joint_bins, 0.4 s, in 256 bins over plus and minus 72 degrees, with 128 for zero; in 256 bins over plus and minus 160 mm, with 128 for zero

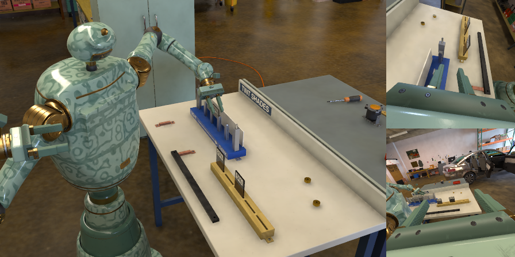R joints -3 48 74 132 -76 99 -47, 255 -350 478, 59 81 -7, 81 -58 3, 110. L joints 69 119 -95 116 -35 42 -102, 309 472 190, 62 -49 -61, -63 -78 0, 32. Torso joints 390. Base. Camera 1016 -932 1025, -44 74 -51, 86 50 -2

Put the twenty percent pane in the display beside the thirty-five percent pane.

128 128 128 128 128 128 128 255 100 112 156 145 114 93 174 75 128 128 128 128
